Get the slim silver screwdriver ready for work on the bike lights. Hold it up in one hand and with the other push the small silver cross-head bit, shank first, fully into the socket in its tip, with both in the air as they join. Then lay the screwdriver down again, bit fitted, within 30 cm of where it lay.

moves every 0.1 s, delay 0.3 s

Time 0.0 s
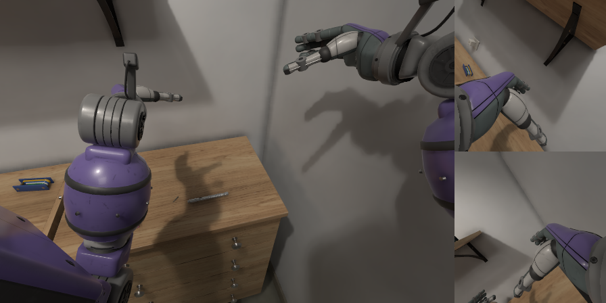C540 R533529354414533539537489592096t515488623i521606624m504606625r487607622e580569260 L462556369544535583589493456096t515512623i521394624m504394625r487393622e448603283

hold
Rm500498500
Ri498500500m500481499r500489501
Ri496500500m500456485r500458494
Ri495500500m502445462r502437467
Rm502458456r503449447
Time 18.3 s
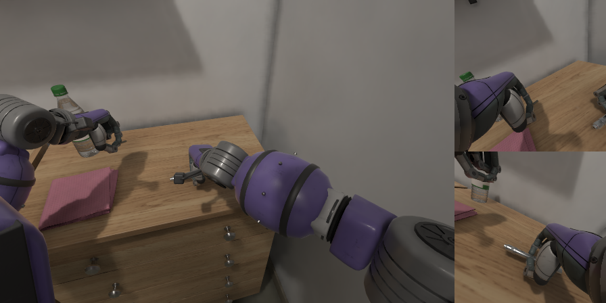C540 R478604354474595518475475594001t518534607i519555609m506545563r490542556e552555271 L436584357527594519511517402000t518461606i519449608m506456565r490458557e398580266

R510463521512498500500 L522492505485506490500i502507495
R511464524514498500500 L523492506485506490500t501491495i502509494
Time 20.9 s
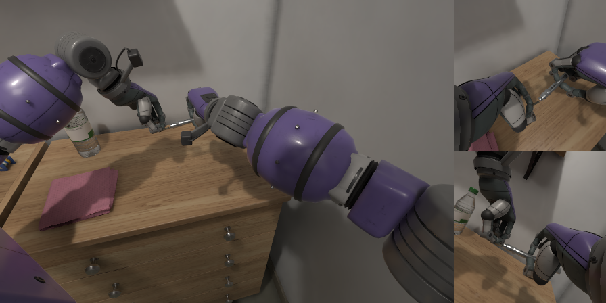C540 R480574369472583549470444577001t518534607i520555609m506545562r490543556e553548272 L460578362537589473499472404000t517461606i520449608m506456567r490458560e400558295

Lt502493496i500508495m500499498r500499498
L500500500499500500500
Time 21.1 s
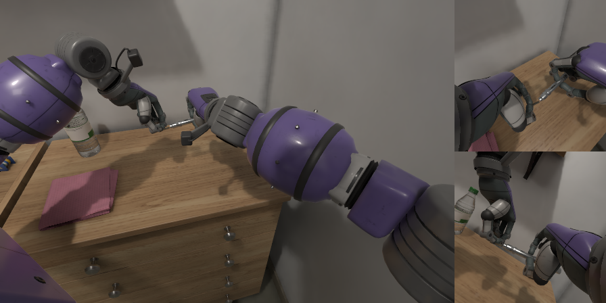C540 R480574369472583549470444577001t518534607i520555609m506545562r490543556e553548272 L460578362537589473499472404000t517461606i520449608m506456566r490458559e400558295

L500500500496499498500t502494497i499506496
L500501500493497496500t502496498i499504497m500501501r500500501
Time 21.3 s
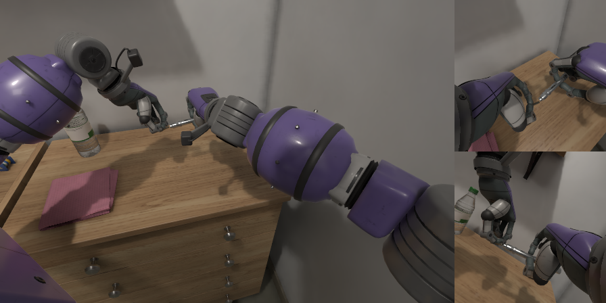C540 R480574369472583549470444577001t518534607i520555609m506545562r490543556e553548272 L460578362537589473499472404000t518461606i522449608m506455565r490458558e400558295

L500501500492497494500m500501502r500501502
L500500500492497494500
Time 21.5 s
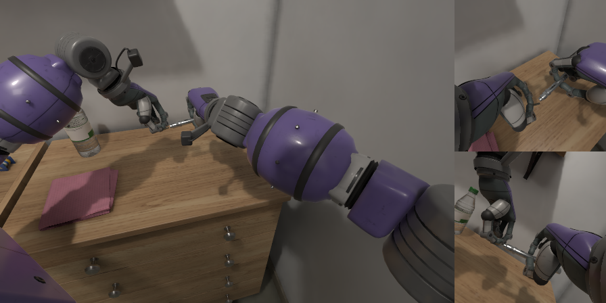C540 R480574369472583549470444577001t518534607i520555609m506545562r490543556e553548272 L460578362537589472499471404000t518461606i521450608m506455564r490457557e401558295

Lm500500503r500501502
hold
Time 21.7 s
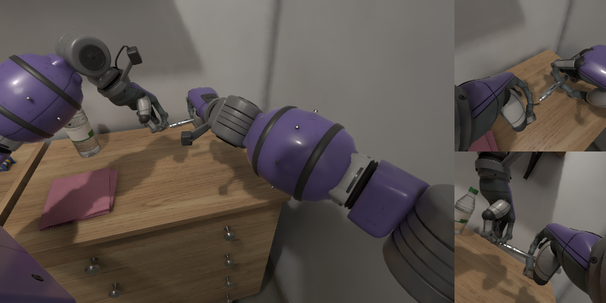C540 R480574369472583549470444577001t518534607i520555609m506545562r490543556e553548272 L461578361541585468500465406000t518461606i521449608m506456564r490457557e402558296

L500500500500500500500
hold
